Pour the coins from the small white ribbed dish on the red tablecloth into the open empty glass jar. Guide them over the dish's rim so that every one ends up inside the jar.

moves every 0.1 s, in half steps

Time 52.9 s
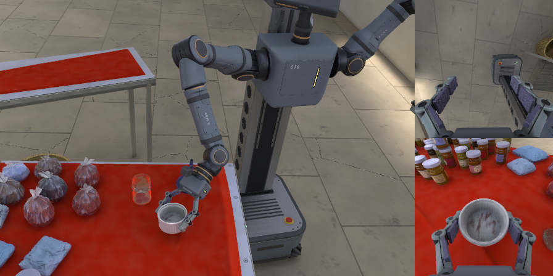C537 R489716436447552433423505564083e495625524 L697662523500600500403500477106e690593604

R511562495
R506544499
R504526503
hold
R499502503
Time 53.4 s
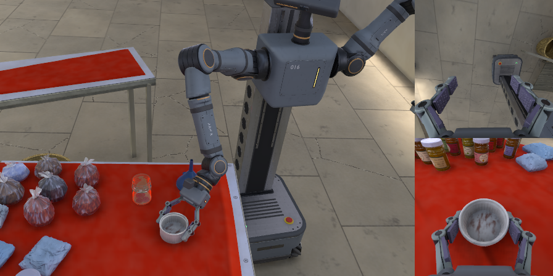C537 R490725435449553432420500560083e500628518 L697662523500600500403500477106e690593604

hold
hold
hold
R501498502500500500523
hold
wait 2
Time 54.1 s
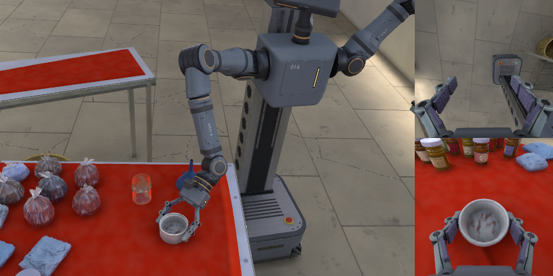C537 R490725435449553432420500560091e500628517 L697662523500600500403500477106e690593604

hold
hold
R502496504
R505490511
R514480520
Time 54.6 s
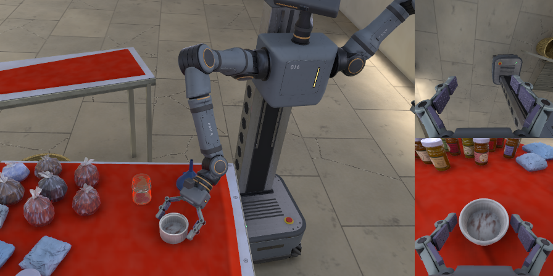C537 R490724436449553432420500560106e500628518 L697662523500600500403500477106e690593604

R524462537
R534442548
R537426553
R535420550
R527430538
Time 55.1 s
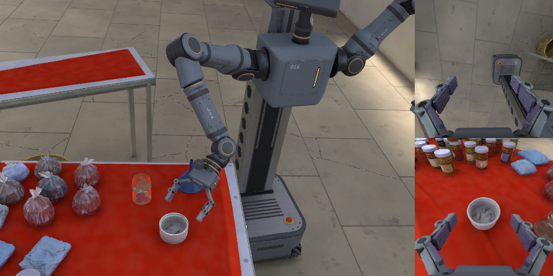C537 R497712445449553432420500560106e490626528 L697662523500600500403500477106e690593604

R518448524
R509468514
hold
R499492503500500500500
R499498503
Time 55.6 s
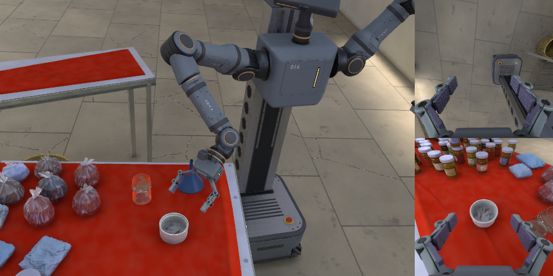C537 R499707447449553432420500560106e485627534 L697662523500600500403500477106e690593604

hold
hold
hold
hold
R499498503
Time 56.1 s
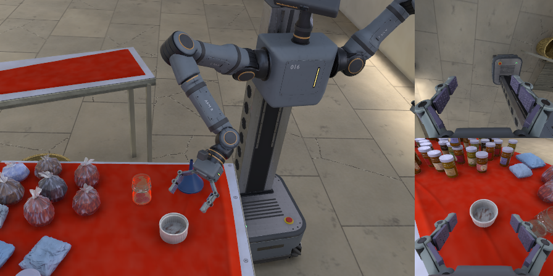C537 R499707447449553432420500560106e485627534 L697662523500600500403500477106e690593604

hold
hold
hold
hold
hold
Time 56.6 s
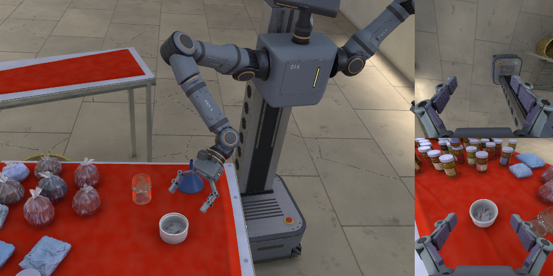C537 R499707447449553432420500560106e485628534 L697662523500600500403500477106e690593604

done
